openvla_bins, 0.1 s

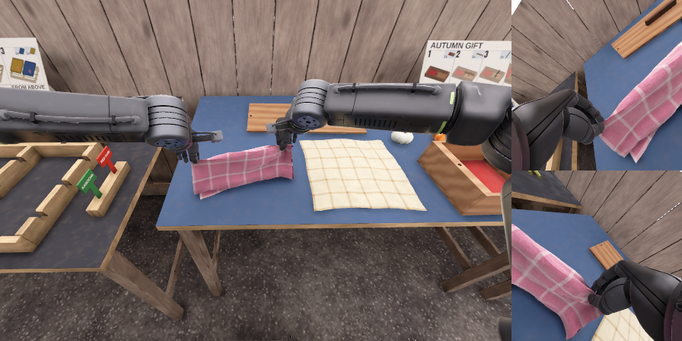R 73 -66 581, 0 69 72, -21 -70 68, 0, tips 14 36 103, 17 49 105, 4 49 105, -11 43 102, -24 45 91. L -155 -26 538, 0 69 72, 22 70 -68, 0, tips 13 -38 102, 17 -49 105, 3 -49 103, -11 -46 102, -23 -47 92. Base. Head 0 46. Camera 482, 0 -69 -72

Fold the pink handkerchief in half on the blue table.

128 128 131 128 128 128 0 128 128 128 128 128 128 128 128 128 128 128 128 128 128 128 129 130 129 128 128 128 0 128 128 128 128 128 128 128 128 128 128 128 128 128 128 128 128 128 128 128 128
